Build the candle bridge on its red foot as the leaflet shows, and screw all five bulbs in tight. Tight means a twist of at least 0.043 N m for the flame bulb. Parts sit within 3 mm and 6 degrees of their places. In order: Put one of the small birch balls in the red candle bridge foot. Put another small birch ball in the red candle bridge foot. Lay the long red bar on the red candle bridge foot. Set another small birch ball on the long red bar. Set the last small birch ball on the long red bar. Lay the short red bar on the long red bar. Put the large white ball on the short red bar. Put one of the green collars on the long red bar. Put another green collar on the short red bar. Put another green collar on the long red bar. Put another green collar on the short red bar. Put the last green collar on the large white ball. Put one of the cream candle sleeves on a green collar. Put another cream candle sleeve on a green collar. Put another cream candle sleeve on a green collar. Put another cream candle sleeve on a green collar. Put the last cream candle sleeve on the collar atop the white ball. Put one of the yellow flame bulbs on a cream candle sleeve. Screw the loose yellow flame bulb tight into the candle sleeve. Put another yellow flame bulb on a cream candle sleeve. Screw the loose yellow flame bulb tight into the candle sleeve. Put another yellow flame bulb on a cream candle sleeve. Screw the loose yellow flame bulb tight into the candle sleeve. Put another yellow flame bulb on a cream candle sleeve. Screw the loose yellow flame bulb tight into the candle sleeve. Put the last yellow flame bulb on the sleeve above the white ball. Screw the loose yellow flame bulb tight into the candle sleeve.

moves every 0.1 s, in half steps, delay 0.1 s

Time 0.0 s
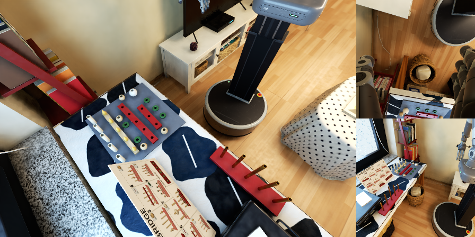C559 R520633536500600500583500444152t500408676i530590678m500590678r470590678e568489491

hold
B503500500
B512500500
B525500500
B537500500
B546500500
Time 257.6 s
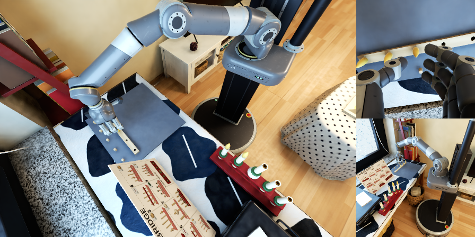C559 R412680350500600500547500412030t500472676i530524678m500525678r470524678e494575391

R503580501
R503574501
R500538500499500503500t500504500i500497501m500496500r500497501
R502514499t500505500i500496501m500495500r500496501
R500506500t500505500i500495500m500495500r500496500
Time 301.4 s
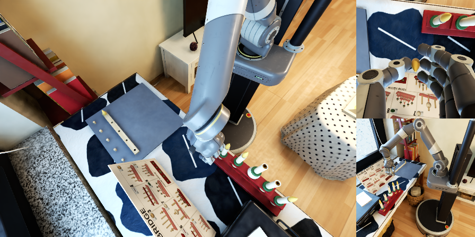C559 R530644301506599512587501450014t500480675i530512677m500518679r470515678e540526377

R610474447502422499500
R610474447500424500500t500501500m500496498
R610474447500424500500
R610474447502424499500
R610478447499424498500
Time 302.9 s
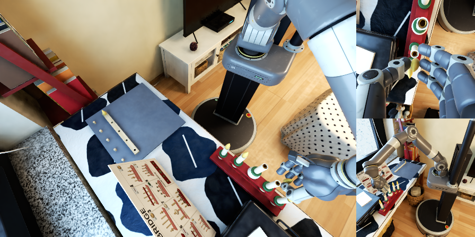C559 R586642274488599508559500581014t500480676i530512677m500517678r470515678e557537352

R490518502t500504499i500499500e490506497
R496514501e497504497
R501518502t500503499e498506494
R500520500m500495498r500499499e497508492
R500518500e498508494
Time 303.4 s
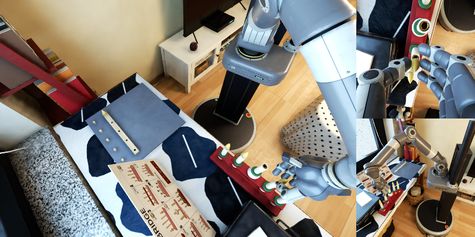C559 R585647274489599508560500580013t500481675i530512677m500517678r470515678e556539351

R500514500e499506496
R500510500e499504496
R498506501499508503500e502502495
R499502498500548511500
R501502497502590516500
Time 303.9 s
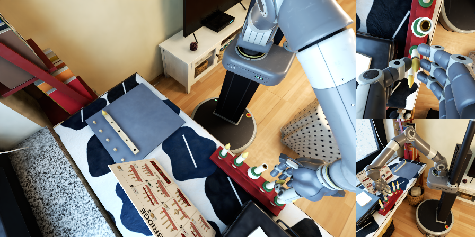C559 R585650275487599510572502570013t500481675i530512677m500518678r470514677e557540349

R501500497497602516500
R500500500488598515500
R500500500487596516500
R500500500487596516500e515496501
R500500500486596514500
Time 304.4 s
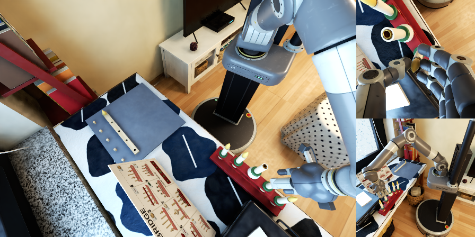C559 R585650274486598515597517481014t500480676i530512677m500517678r470514677e564539348

R498500501484596514500
R498500501485596516500
R500500500487596516500
R498500501486596514500
R498500501486598514500
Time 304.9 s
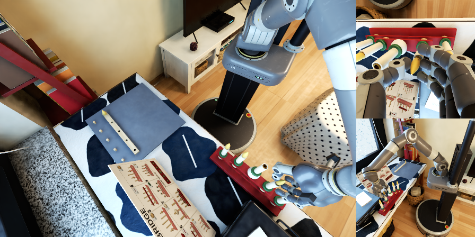C559 R585650274485598515548520414014t500480676i530512677m500517678r470514677e570537349

R499500503487600516500
R500500500485600516500m500495499
R500500500485600516500e518494502
R501500502484600514500
R501502502486600514500m500494498
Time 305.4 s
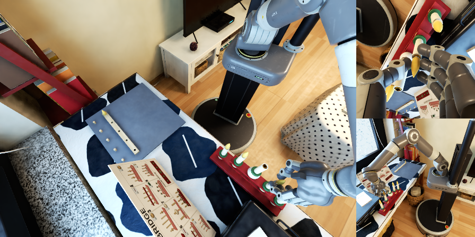C559 R585650274485598515454506411014t500481675i530512677m500518678r470514677e576535349

R501500502487600516500
R500500500485600516500
R500500500484600514500
R500498500484600514500
R500500500485600516500
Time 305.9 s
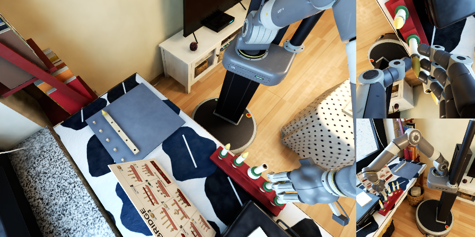C559 R585650274486598515401486498013t500481675i530512677m500517678r470514677e584534350

R500500500485600516500
R500500500485600516500e522502501
R500500500487600516500
R500500500487600516500
R500500500485600516500
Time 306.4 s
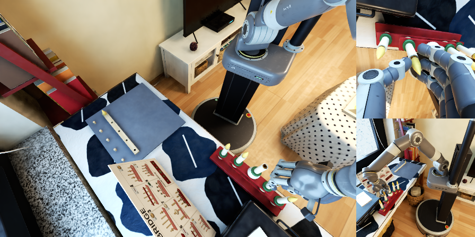C559 R585651274486598515446479581013t500481675i530512677m500518678r470514677e591535350

R500500500485602516500
R500500500486588514500
R500500500493546509500
R500498500499512503500
hold
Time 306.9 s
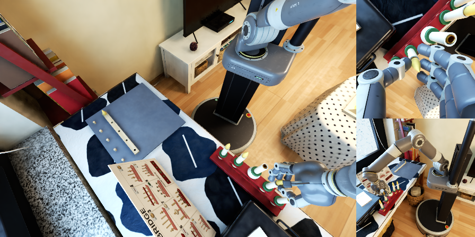C559 R585651274485598515504486599013t500481675i530512677m500517678r470514677e596535350

hold
R500500500500494500500t500501500m500497499
R500500500501484497500t500501500m500499500
R500498500507450491500t500499500i500501500m500501500r500501500
R500498500514416486500t500497500i500503500m500503500r500503500
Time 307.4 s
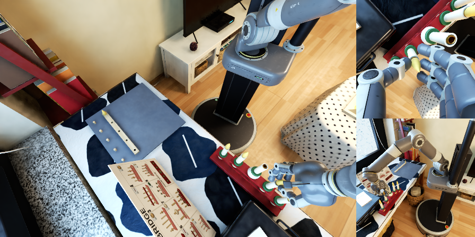C559 R585650274485598514493484598014t500480676i530512677m500518679r470514677e594535350

R500498500516400486500t500496500i500504500m500503500r500504500
R498500501513398484500
R499500503513400484500t500499500i500507501r500503501e466496500
R501498502515400484500r500503501
R500500500515398484500r500503501
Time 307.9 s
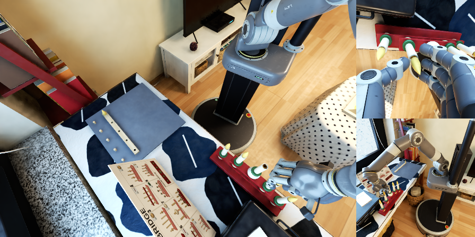C559 R585650274485598515414480548021t500477676i530518678m500521679r470519677e586534350

R500500500515398484500t500499500
R499500503516400486500i500501500
R498500501514400486500i500501500
R500500500515400484500
R501498502515400484500
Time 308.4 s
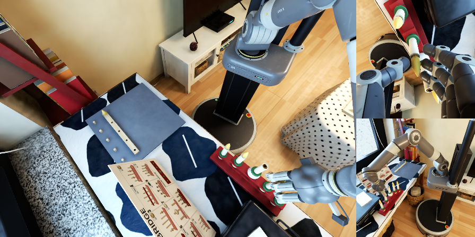C559 R585650274485598515412494453022t500476676i530521678m500521679r470521678e580535349

R498498501515400484500
R500498500515400484500e469506497
R500500500515400484500
R498500501514400486500
R500500500514402486500
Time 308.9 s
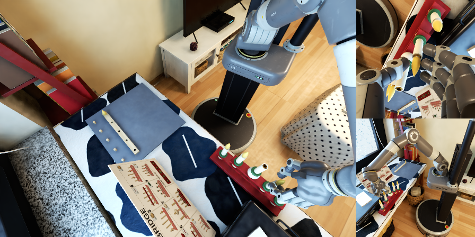C559 R585650274486598515490513401022t500476676i530521678m500521679r470521678e573536349

R500500500516404486500
R498500501515404484500
R498500501513404484500
R500498500514404486500
R500500500514404486500e477512496
